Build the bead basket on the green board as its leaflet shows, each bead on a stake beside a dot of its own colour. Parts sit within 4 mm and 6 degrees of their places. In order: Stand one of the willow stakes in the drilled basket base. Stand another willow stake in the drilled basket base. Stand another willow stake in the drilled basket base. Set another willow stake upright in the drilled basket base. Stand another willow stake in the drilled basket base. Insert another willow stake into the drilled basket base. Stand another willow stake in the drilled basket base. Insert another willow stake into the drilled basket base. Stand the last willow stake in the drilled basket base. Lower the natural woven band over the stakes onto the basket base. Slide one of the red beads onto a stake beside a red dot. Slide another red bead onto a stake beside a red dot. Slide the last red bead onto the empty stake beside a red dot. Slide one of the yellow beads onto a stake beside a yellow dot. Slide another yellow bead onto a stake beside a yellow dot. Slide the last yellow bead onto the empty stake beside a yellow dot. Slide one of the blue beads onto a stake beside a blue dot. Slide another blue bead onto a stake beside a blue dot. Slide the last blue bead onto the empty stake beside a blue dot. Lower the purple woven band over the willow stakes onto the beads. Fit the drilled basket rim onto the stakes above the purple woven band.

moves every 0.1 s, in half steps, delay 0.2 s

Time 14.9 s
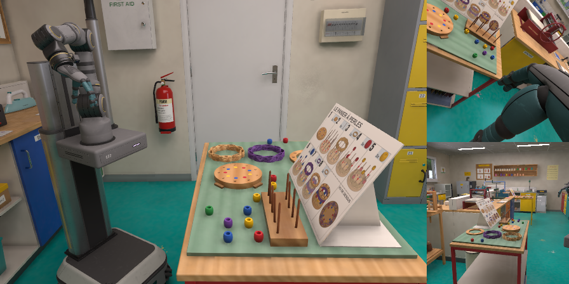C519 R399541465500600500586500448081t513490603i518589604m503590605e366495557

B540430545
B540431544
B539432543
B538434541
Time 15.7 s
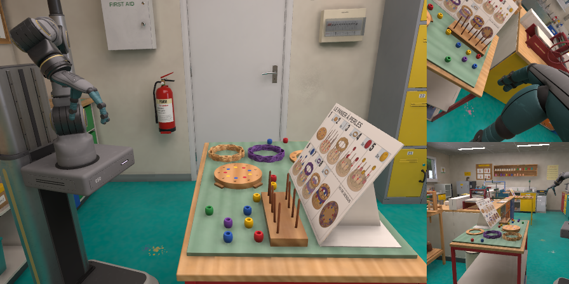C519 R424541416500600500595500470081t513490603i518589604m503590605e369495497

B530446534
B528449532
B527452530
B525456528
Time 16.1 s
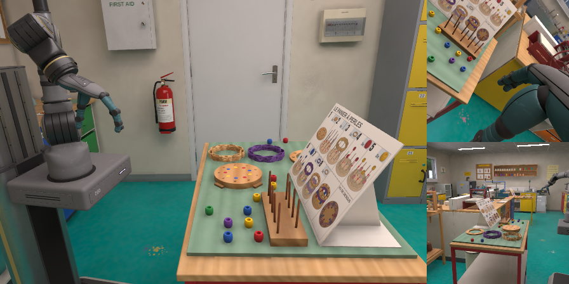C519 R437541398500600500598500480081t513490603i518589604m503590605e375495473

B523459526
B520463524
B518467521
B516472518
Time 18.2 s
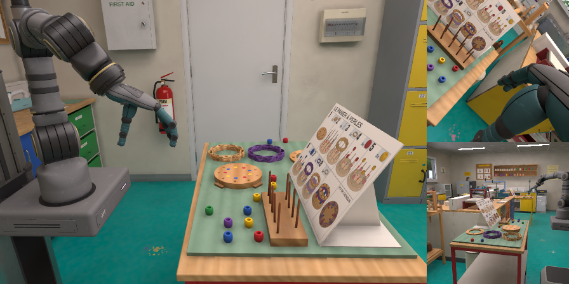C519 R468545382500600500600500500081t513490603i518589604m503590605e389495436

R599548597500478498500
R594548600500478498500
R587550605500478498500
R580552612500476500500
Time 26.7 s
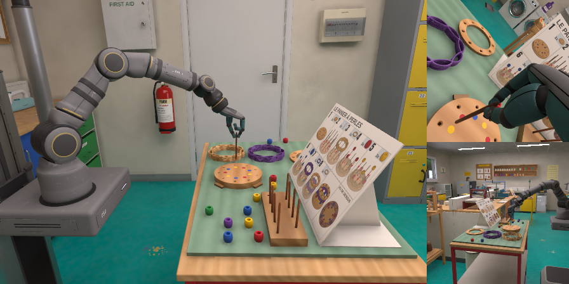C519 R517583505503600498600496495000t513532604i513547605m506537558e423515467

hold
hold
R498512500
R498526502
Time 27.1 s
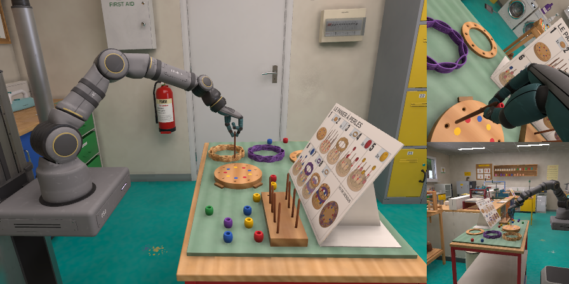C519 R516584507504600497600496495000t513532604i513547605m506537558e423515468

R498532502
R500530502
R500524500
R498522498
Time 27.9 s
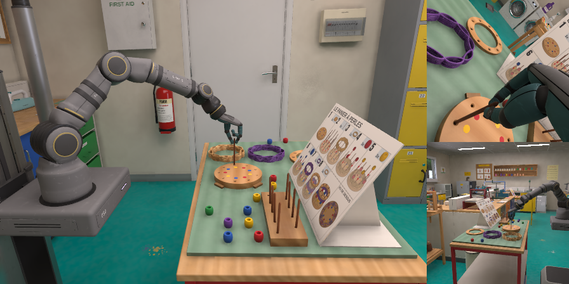C519 R515591507504600497600496495000t513532604i513547605m506537558e424517470

R493514495
hold
hold
R500500498
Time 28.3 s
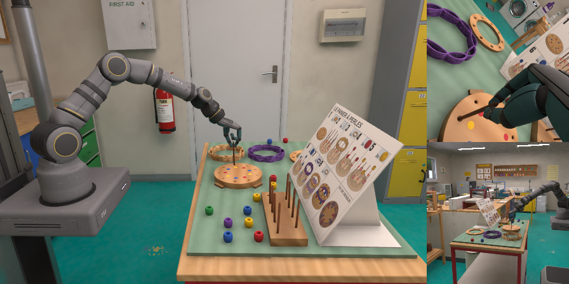C519 R514594507504600497600496495000t513532604i513547605m506537558e423518471

R500500498
hold
Rt500501500i500499500
Rt500501500i500499500
Rt500499500i500501500
Rt500498500i500502500
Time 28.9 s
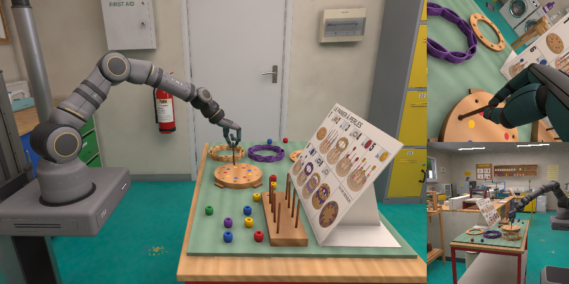C519 R514594507504600497600496495000t513532604i513548605m506537558e423518471

Rt500497500i500503500
Rt500497500i499503500
Rt500495500i499504500m500500502
hold
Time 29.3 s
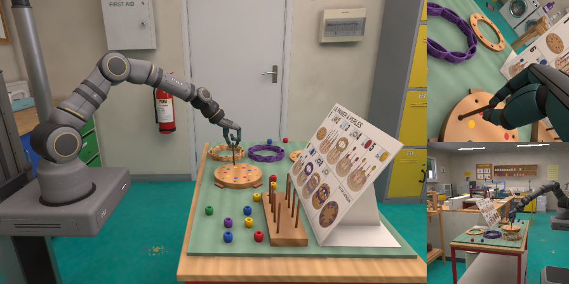C519 R514594507504600497600496495001t513530604i513550605m506537558e423518471

Ri500503500
Rt500498500m500500502
R500486498
R500462498
R506444481m500500501
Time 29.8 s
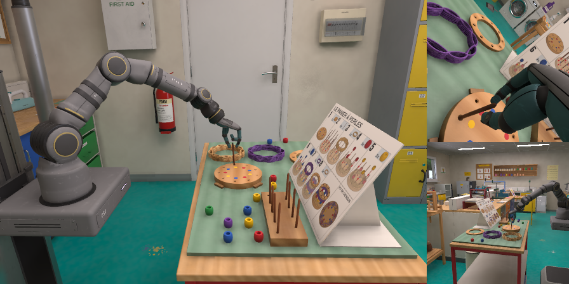C519 R514594507504600497600496495007t512525604i513553605m506537560e423518471

R516440450502500500500
R527456414502500502500m500500501
R536476387
R539494373502500502500
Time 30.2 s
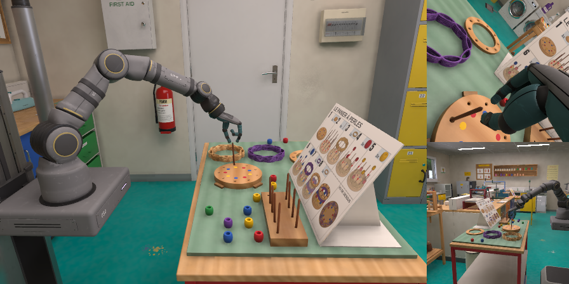C519 R515588505504600497600496495008t512525604i513554605m506537561e422515468

R542502368502500502500
R543504366
R543502366502500502500
R543502366
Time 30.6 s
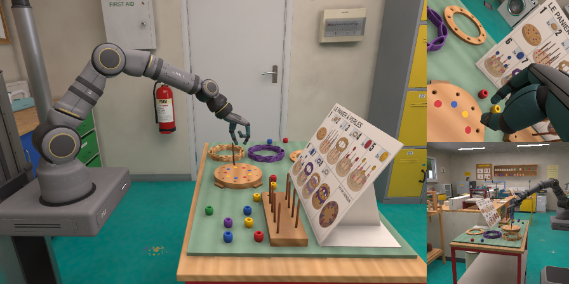C519 R521585486503600498600497495008t512525604i513554605m506537562e425511459

R542502368502500502500
R542504368502500502500
R542504368
R540506369502502502500
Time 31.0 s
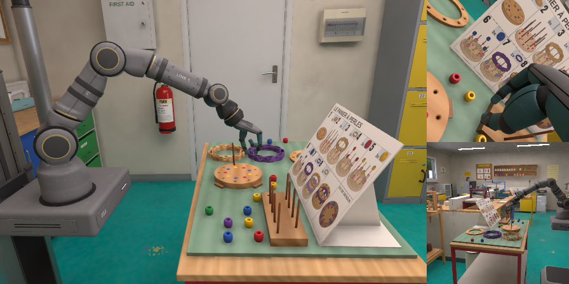C519 R528586465502600499600498495008t512525604i513554605m506537562e429510449

R538506377
R530516400502500502500
R521532433
R509546465
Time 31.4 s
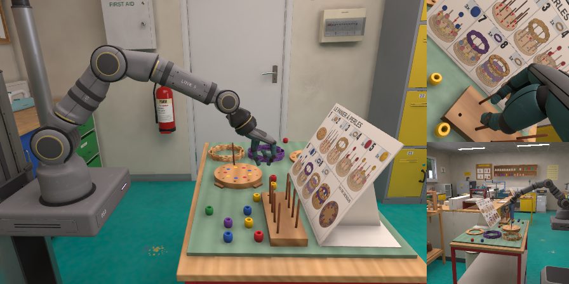C519 R534587444500600500600500494008t512525604i513554605m506537562e434512439

R503552486
R501544496
R500528498
hold
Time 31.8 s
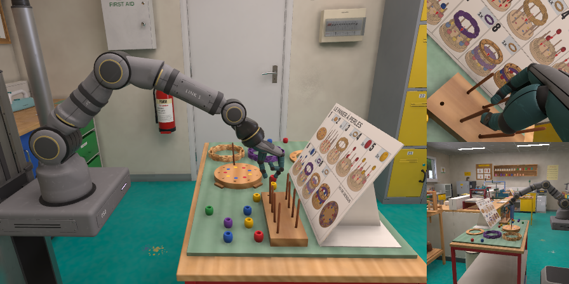C519 R537593435499600500600501495008t512525604i513554605m506537562e438515434

hold
hold
hold
R498500500t500503500i500498500
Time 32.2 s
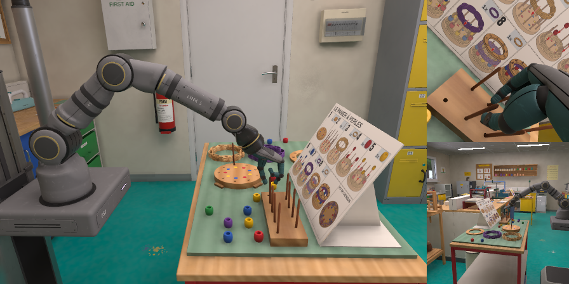C519 R537596435500600500600500495008t512525604i513554605m506537562e439517434

Rt500505500i500496500
hold
Rt500504500i500496500
Rt500502499
Rt501504499i501496499m500500498
Rt500501500i500499500m499500500
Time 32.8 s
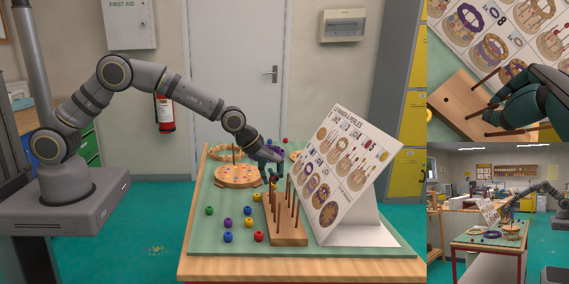C519 R537596435500600500600500495002t513529604i513550605m506537562e439516434

Rt500503499i500497499m500499499
Rm500500498
hold
Rm500500497
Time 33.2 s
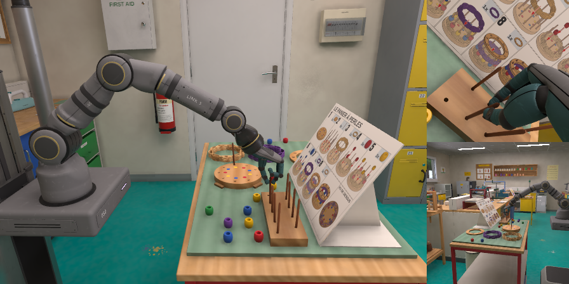C519 R537596435500600500600500495000t513531604i513548605m505537561e439516434

hold
Rt500502500
R500488500
R500472500
R500446500m500500499
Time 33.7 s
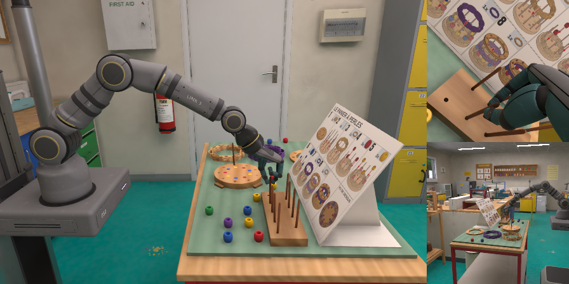C519 R537596435500600500600500495000t513532604i513548605m505537558e439516434

R498420502
R487418524
R470440559502500498500
R453470595
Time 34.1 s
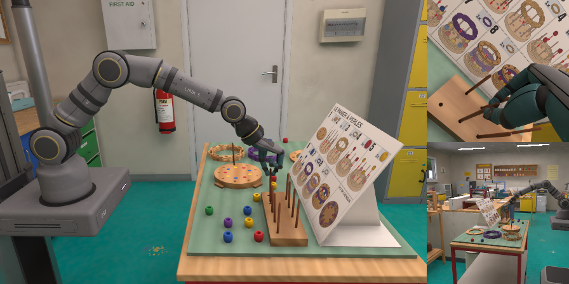C519 R536588436500600500600500495000t513532604i513548605m506537557e437514434

R445490616
R441498623500500498500
R441502625
R439504625502500498500
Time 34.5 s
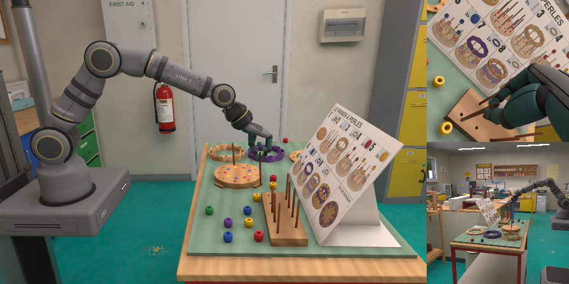C519 R530582450501600501600499495000t513532604i513548605m506537557e431509439

R439504623502500498500
R439504623
R441504623502500498500
R441502625
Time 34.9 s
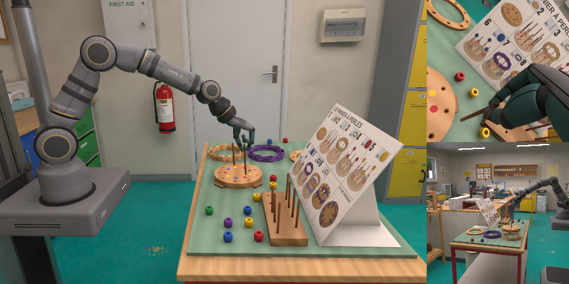C519 R520583471502600502600498495000t513532604i513548605m506537557e424506448

R441502623502500498500
R445502612
R455502593502500498500
R469502563
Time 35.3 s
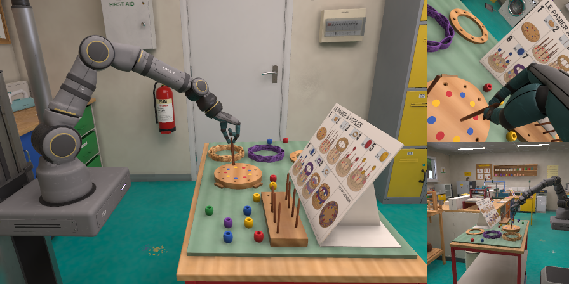C519 R511583491503600503600497495000t513532604i513548605m506537557e418506457

R483500535
hold
hold
hold
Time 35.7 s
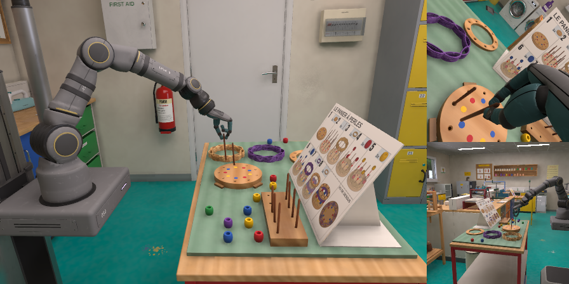C519 R505584502504600503600497495000t513532604i513548605m506537557e415507462

R492512498
R484522497
R484524497
R490518498
R496516497
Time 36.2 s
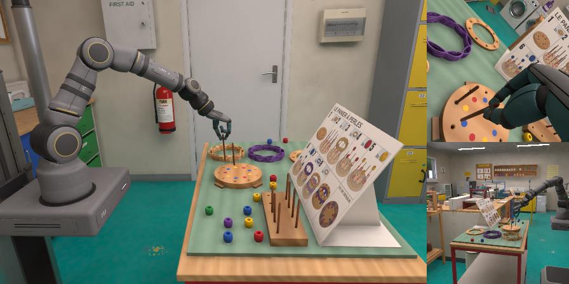C519 R504585502503600503600497495000t513532604i513548605m506537557e415507462

R498518498
R500520498
R500520498
R502520498
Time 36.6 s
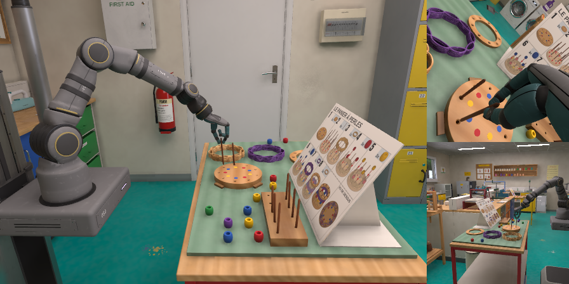C519 R503589502504600503600497495000t513532604i513548605m506537557e415507463

R503520496t501503499
R505520493
R508520491
R505514493
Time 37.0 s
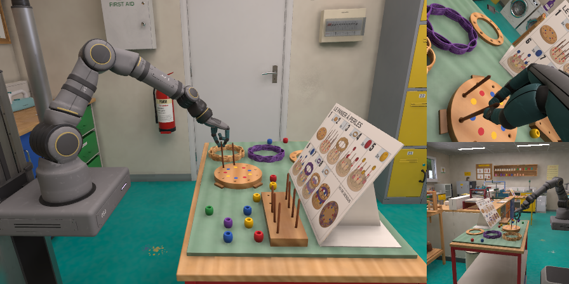C519 R503592502503600503600497495000t513532604i513548605m506537557e415508465

R505508495
hold
hold
R500500498
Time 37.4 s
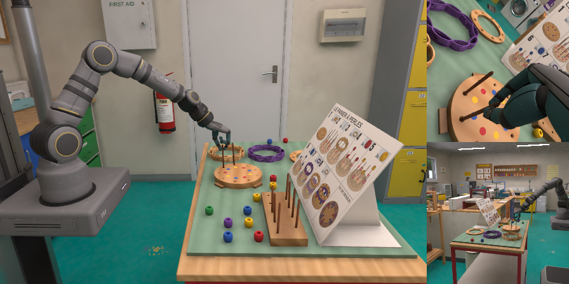C519 R504595501503600503600497495000t513532604i513548605m506537557e416509465

hold
Rt500501500i500499500
Rt499500500i500499500
Rt500499500i500501500
Rt500498500i500502500
